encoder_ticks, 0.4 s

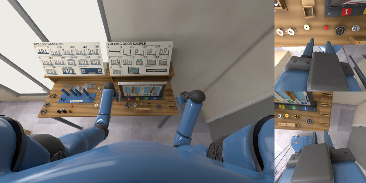R joints 20 -4 129 8 -104 -32, 441 -316 292, 39 0 -92, 25 -96 10, 26. L joints -1 13 83 0 -95 -11, 517 207 134, 0 0 -100, -22 -98 0, 42. Torso joints 845. Base. Head 0 58. Camera 99 0 956, 53 0 -85, 0 -100 0
2278,2001,3520,2141,869,1679,26,2035,2194,2988,2049,963,1919,42,845,0,0,2048,2048,2708

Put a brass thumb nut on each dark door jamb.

2278,2002,3519,2140,870,1679,26,2121,2207,2883,2044,1054,2045,42,845,0,0,2048,2047,2708
